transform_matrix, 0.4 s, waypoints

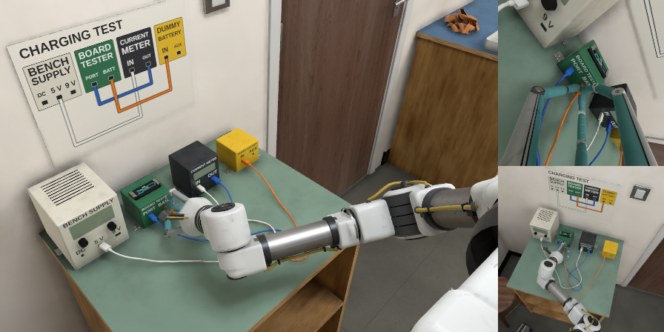R 715 -37 847, 86 -1 -52, 25 -86 44, 2, tips 0 -9 198, 2 1 196, -8 7 199. Camera 13 280 1593, 60 -49 -64, -64 -77 -1
matrix: 0.451 0.252 0.856 0.715 0.504 -0.864 -0.011 -0.037 0.737 0.437 -0.516 0.847; gripper: 0.002; thumb: 0.000 -0.009 0.198; index: 0.002 0.001 0.196; middle: -0.008 0.007 0.199

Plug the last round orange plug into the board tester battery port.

matrix: 0.450 0.252 0.857 0.719 0.505 -0.863 -0.012 -0.037 0.737 0.437 -0.516 0.846; gripper: 0.003; thumb: 0.000 0.003 0.194; index: -0.006 -0.004 0.193; middle: 0.007 -0.007 0.192
